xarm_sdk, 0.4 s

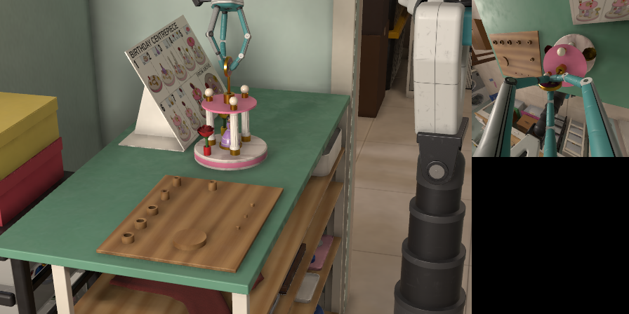R 556 -131 243, -13 41 -90, -47 -83 -31, 4, tips 0 -7 198, 5 1 197, -10 6 199. Camera -169 1614 813, 34 -85 -40, -93 -37 -2
arm.set_servo_cartesian([556.1, -130.7, 243.0, -161.1, 17.4, -23.6])
arm.set_gripper_position(19)
arm.move_thumb(0.0, -7.3, 197.7)
arm.move_index(5.4, 1.2, 196.8)
arm.move_middle(-10.4, 6.3, 199.4)

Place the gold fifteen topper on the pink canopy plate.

arm.set_servo_cartesian([555.8, -131.0, 230.7, -161.1, 17.4, -23.6])
arm.set_gripper_position(0)
arm.move_thumb(0.0, -1.4, 195.9)
arm.move_index(-3.6, 3.2, 194.8)
arm.move_middle(3.1, -5.2, 193.3)
